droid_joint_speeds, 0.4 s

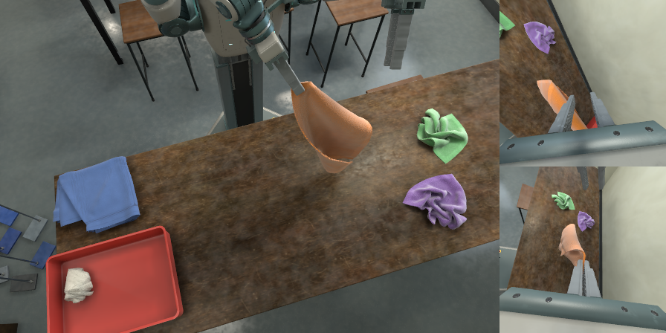R joints 167 9 -147 102 -1 39 -62, 560 17 591, 35 44 -83, 93 -8 36, 3. L joints 121 54 -71 113 -83 94 -46, 571 256 608, 61 -19 -77, 72 -27 64, 38. Torso joints 854. Base. Camera 1010 -206 1238, -40 8 -91, 27 96 -4

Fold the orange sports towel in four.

[0.06, -0.11, 0.01, -0.02, -0.20, 0.03, 0.74, 1.00, -0.07, 0.19, 0.08, -0.05, 0.13, -0.10, -0.08, 0.64, -0.001, 0.000, 0.000, 0.000]
